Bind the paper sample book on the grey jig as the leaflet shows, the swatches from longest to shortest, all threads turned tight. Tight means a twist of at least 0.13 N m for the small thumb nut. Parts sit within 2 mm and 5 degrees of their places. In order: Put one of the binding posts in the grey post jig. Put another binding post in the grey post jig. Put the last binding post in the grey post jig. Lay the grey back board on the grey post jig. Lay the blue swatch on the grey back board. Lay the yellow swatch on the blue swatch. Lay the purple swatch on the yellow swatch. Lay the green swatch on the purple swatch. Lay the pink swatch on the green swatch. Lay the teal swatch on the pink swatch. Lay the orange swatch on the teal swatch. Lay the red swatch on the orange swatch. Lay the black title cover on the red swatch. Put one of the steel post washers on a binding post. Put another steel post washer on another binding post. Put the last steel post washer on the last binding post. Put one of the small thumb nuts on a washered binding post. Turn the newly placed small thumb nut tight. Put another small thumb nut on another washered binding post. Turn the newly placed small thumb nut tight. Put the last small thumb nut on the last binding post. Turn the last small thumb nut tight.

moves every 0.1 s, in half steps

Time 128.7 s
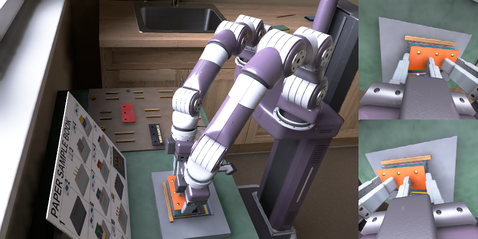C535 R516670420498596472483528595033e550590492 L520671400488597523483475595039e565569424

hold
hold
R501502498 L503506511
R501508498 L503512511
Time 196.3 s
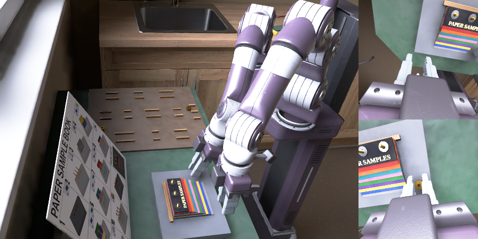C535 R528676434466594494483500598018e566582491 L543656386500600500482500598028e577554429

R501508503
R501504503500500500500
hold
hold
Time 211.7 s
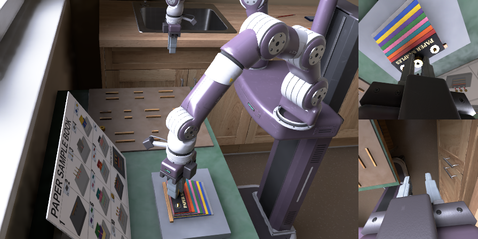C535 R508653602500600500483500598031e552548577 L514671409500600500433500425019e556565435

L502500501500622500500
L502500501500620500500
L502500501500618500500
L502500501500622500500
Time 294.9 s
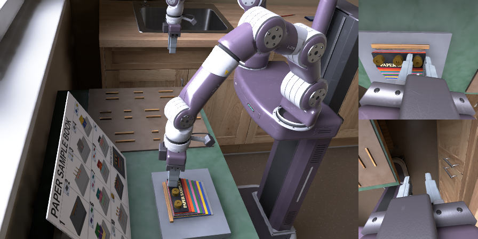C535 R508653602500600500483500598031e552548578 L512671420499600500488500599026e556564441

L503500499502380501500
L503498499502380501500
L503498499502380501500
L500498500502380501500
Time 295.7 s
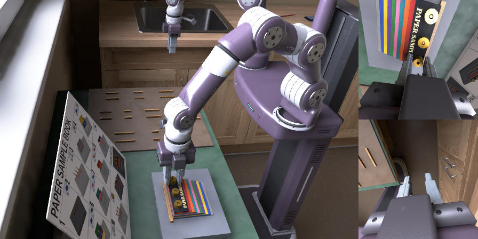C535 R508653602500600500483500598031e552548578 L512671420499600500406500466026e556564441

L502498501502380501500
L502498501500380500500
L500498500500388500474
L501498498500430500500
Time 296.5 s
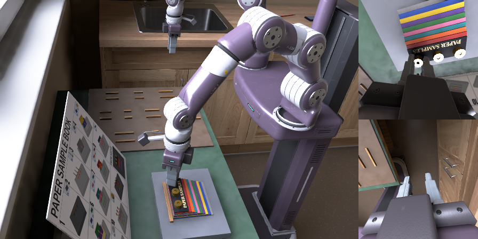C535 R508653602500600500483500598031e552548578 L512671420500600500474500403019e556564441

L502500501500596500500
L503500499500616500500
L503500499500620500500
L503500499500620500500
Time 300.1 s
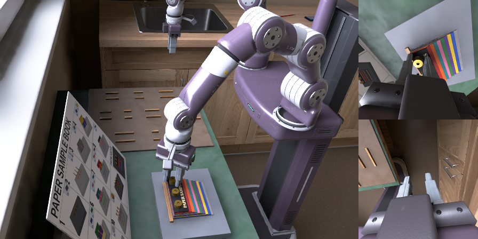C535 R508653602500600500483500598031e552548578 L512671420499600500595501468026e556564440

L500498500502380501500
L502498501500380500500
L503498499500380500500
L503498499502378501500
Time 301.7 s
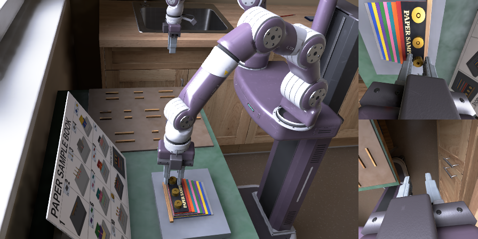C535 R508653602500600500483500598031e552548578 L512671419500600500401500488026e556564440

Re500498500 L502498501502380501500e504506502
L502498501502380501500
L501498498500380500500
L503498499500388500474
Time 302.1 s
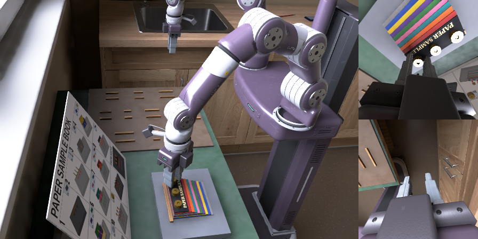C535 R508653602500600500483500598031e552548578 L512671419500600500447500415026e556564441

L502500501500428500500
hold
hold
L502500501500508500500
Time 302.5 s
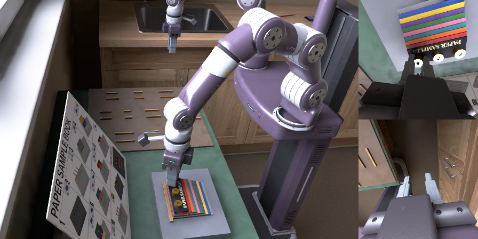C535 R508653602500600500483500598031e552548578 L512671419500600500476500403018e556564441

L502500501500550500500
L503500499500594500500
L503500499500616500500
L503500499500620500500
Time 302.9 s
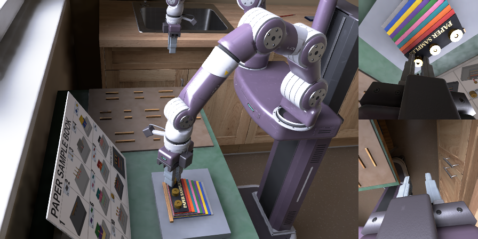C535 R508653602500600500483500598031e552548578 L512671420500600500427500432018e556564441

L503500499498620499500
L501500498498620499500
L501500498498622499500
L501500498500620500500
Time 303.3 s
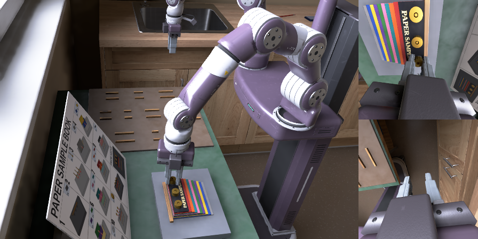C535 R508653602500600500483500598031e552548578 L512671420500600500401500515018e556564441

L501500498500620500500
L500500500497620501500
L500500500497620501500
L500500500497622501500
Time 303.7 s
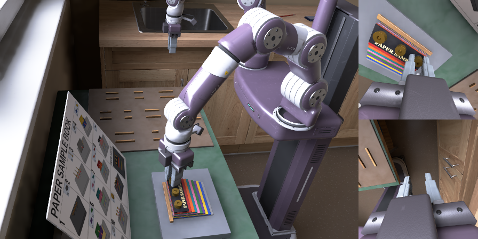C535 R508653602500600500483500598031e552548578 L512671420500600500450500587018e556564441

L500500500500620500500
L500500500500618500500
L500500500499620502500
L502500501499620502500
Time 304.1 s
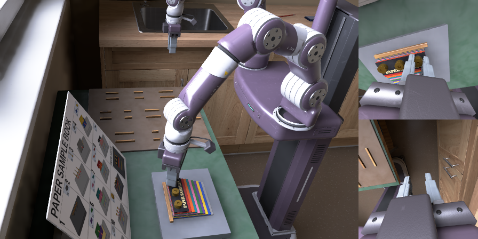C535 R508653602500600500483500598031e552548578 L512671419500600500537500593018e556564440

L502500501497620501500
L502500501498622499500
L500500500500620500500
L500500500500620500500
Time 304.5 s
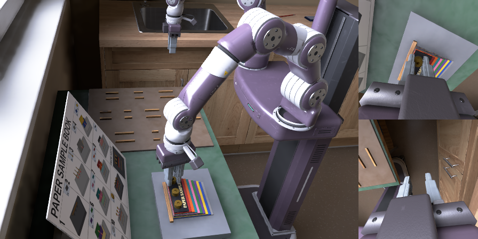C535 R508653602500600500483500598031e552548578 L512671419500600500595500530018e556564440

L502500501499620502500
L502500501499620502500
L502500501499620502500
L500500500500612500500
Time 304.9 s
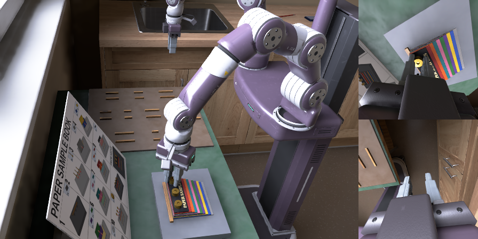C535 R508653602500600500483500598031e552548578 L512671419500600500583500444018e556564441

L500500500500570500500
L502500501499524502500
L502500501499504502500
hold
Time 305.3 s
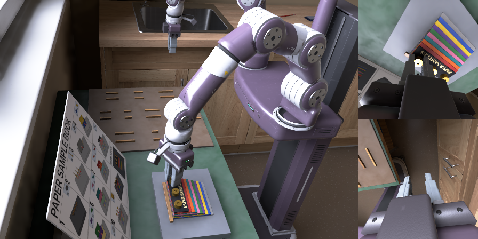C535 R508653602500600500483500598031e552548578 L512671420500600500561500421018e556564441

L500500500502500501510
L500500500502500501508
hold
hold
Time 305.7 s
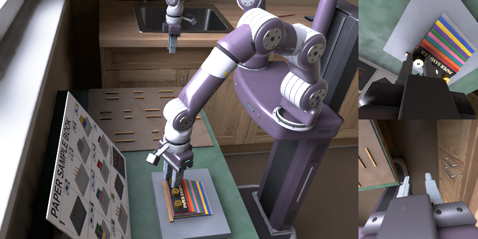C535 R508653602500600500483500598031e552548578 L512672420500600500561500421026e556564440

L503498499499492502500
L503498499500450500500
L503498499500404500500
L501498498500384500500
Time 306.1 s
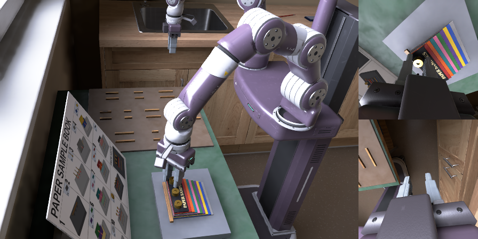C535 R508653602500600500483500598031e552548578 L512672419500600500585500448026e556564440

L502498501502382501500
L502498501502378501500
L503498499502378501500
L501498498500380500500
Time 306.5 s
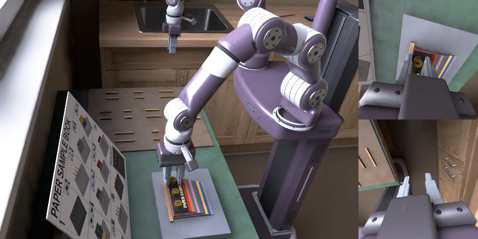C535 R508653602500600500483500598031e552548578 L512672419499600500594501534026e556564440

L500498500500380500500
L502498501502380501500
L503498499502380501500
L503498499502380501500
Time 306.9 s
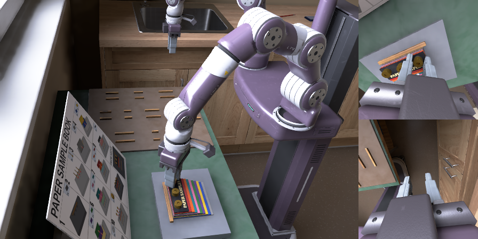C535 R508653602500600500483500598031e552548578 L512671419499600500532500595026e556564440

L502500501502380501500
L502500501502380501500
L502498501502380501500
L501498498502378501500
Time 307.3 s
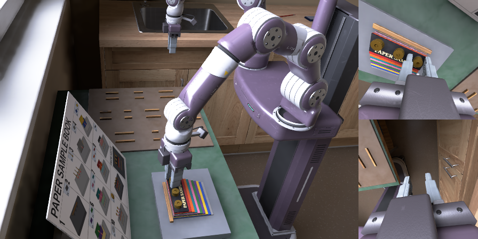C535 R508653602500600500483500598031e552548578 L512671419499600500446500584026e556564441

L501498498502380501500
L503498499502380501500
L502498501502380501500
L502498501502380501500
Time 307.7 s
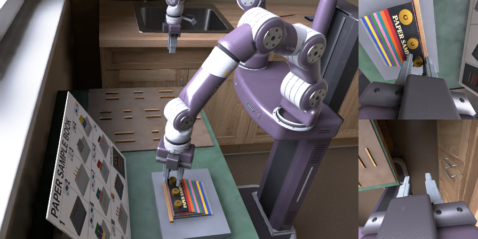C535 R508653602500600500483500598031e552548578 L512671419500600500401500511026e556564440

L502498501502380501500
L503498499502380501500
L503500499500388500474
L502500501500430500500
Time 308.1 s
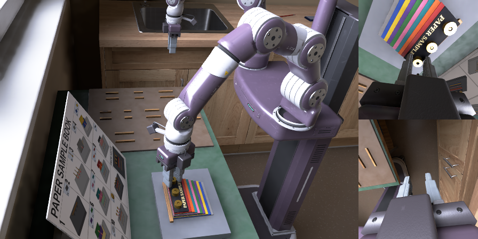C535 R508653602500600500483500598031e552548578 L512672419500600500428500431026e556564440

L500498500500472500500
hold
L500498500500510500500
L500498500499552502500
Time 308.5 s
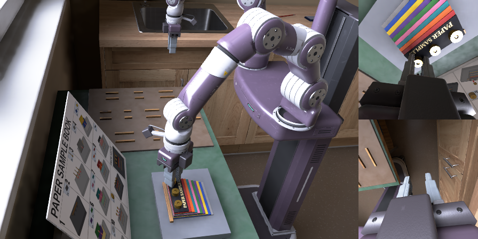C535 R508653602500600500483500598031e552548578 L512672419500600500435500424018e556564440

L500498500499594502500
L501498498500616500500
L501498498500620500500
L501498498499620502500
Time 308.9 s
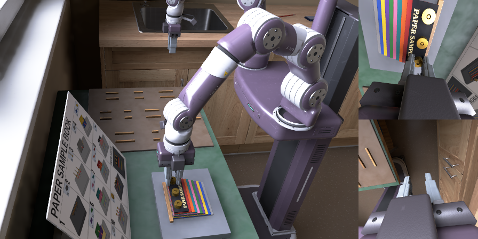C535 R508653602500600500483500598031e552548578 L512672419500600500400500492018e556564440

L502498501497620501500
L500498500497620501500
L500498500498620499500
L501498498500620500500
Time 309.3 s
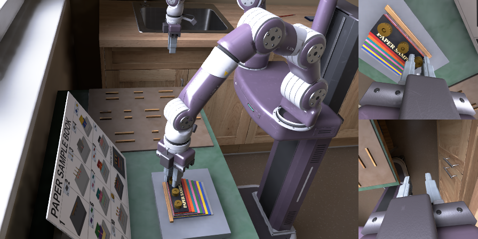C535 R508653602500600500483500598031e552548578 L512672419500600500432500573018e556564440

L503498499500620500500
L502498501497622501500
L502498501497620501500
L500498500498620499500
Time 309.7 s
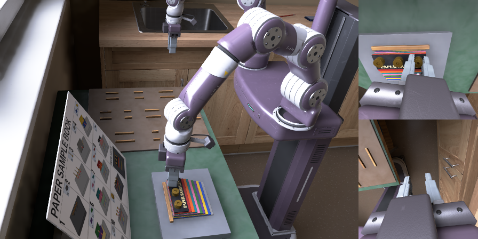C535 R508653602500600500483500598031e552548578 L512672419500600500515500599018e556564440

L501498498498620499500
L501498498500620500500
L503498499499622502500
L501498498497620501500
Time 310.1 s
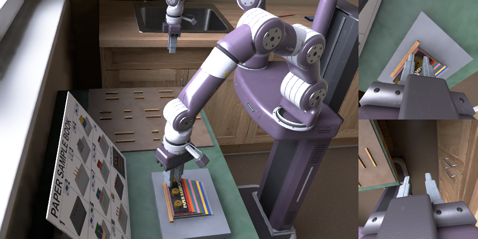C535 R508653602500600500483500598031e552548578 L512672419500600501586500550018e556564440

L501498498497620501500
L500498500497620501500
L500498500499620502500
L501498498499620502500
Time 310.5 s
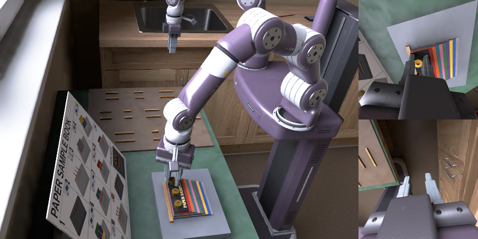C535 R508653602500600500483500598031e552548578 L512672419500600500593500464018e556564440

L501498498499612502500
L500498500499570502500
L500498500499526502500
hold
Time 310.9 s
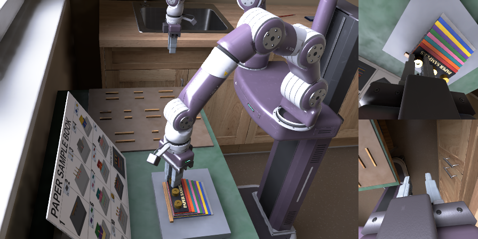C535 R508653602500600500483500598031e552548578 L512672419500600500561500421018e556564440

hold
L500498500499498502510
L500498500499498502508
L502500501500490500500
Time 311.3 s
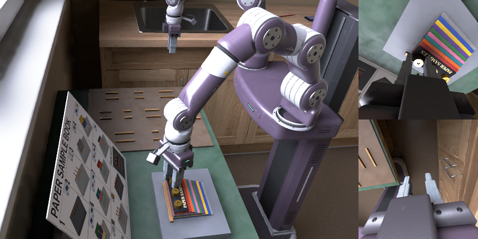C535 R508653602500600500483500598031e552548578 L512672419500600500561500421026e556564440

L503498499502450501500
L503498499502406501500
L503498499502384501500
L500498500500380500500
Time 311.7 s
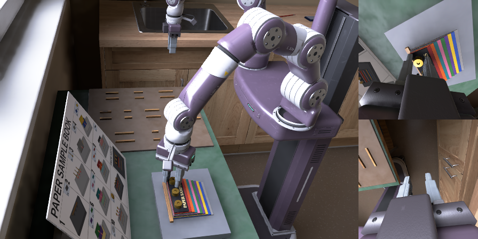C535 R508653602500600500483500598031e552548578 L512672419499600500595501468026e556564440

L500498500500380500500
L502498501502380501500
L503498499502378501500
L503498499502380501500
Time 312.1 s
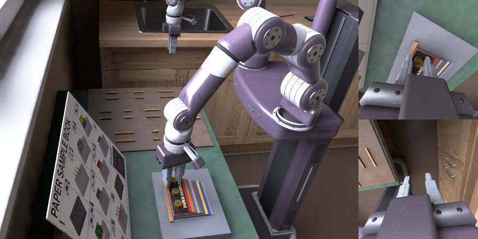C535 R508653602500600500483500598031e552548578 L512671419499600500584501554026e556564440

L503500499502380501500
L502500501503380499500
L502498501503380499500
L500498500500380500500
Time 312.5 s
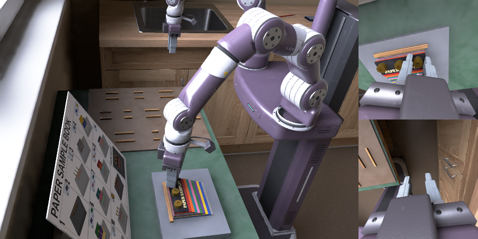C535 R508653602500600500483500598031e552548578 L512672419500600500510500599026e556564440

L503498499500380500500
L503498499502380501500
L503498499502380501500
L502500501502380501500
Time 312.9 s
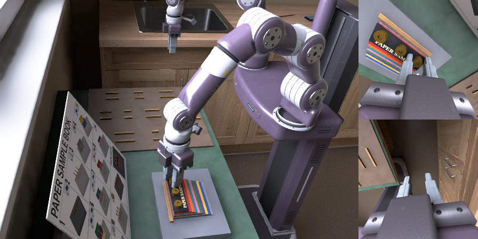C535 R508653602500600500483500598031e552548578 L512671419500600500429500570026e556564440

L502500501502380501500
L502498501502380501500
L503498499500382500500
L503498499500380500500
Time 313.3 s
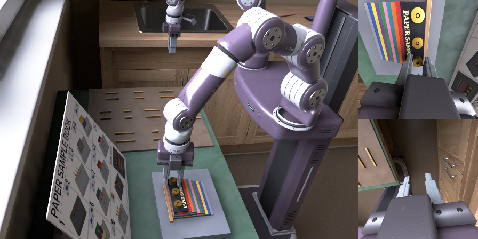C535 R508653602500600500483500598031e552548578 L512672419500600500401500488026e556564440

L500498500502380501500
L500498500501388503474
L503500499500428500500
L503500499500474500500
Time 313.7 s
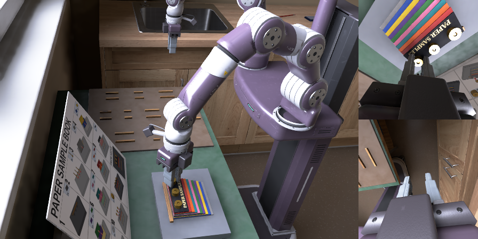C535 R508653602500600500483500598031e552548578 L512671419500600500435500424018e556564440

hold
L503500499500508500500
L503500499500550500500
L501500498499596502500
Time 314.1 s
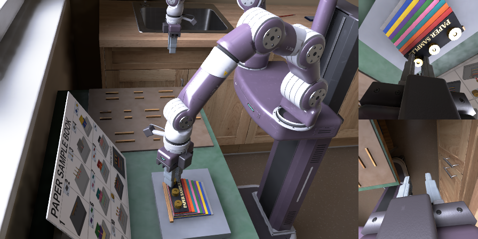C535 R508653602500600500483500598031e552548578 L512672419500600500426500433018e556564440

L501500498497616501500
L501500498498620499500
L501500498498622499500
L501500498500620500500
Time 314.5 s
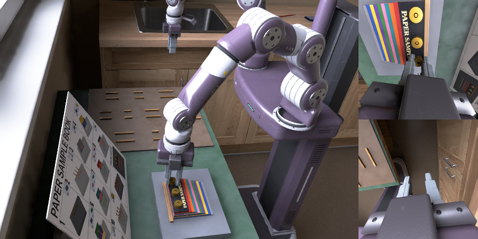C535 R508653602500600500483500598031e552548578 L512672419500600500401500514018e556564440

L501500498499620502500
L499500497497620501500
L498500499497620501500
L498500499497622501500
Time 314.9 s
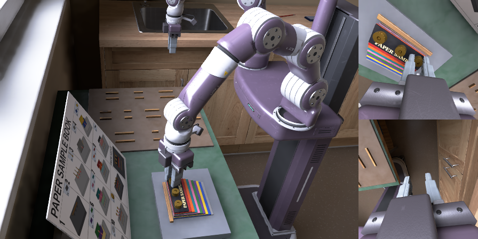C535 R508653602500600500483500598031e552548578 L512672419500600500449500586018e556564440

L500500500499622502500
L500500500500620500500
L500500500498620499500
L500500500497620501500
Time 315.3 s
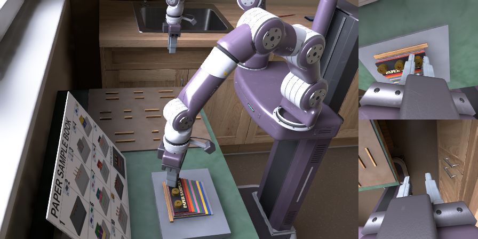C535 R508653602500600500483500598031e552548578 L512672419501600500536500593018e555564440

L500500500499622502500
Re500498500 L501500498499620502500e505506503
L501500498499620502500
L500500500497620501500
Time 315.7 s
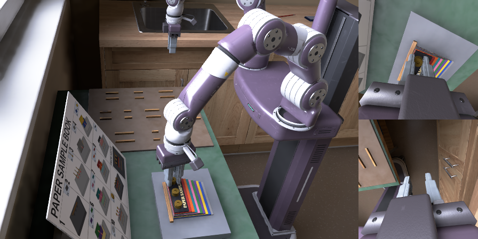C535 R508653602500600500483500598031e552548578 L512672419500600501595500530018e556565440

L498500499497620501500
L498500499499622502500
L500500500499620502500
L500500500499612502500
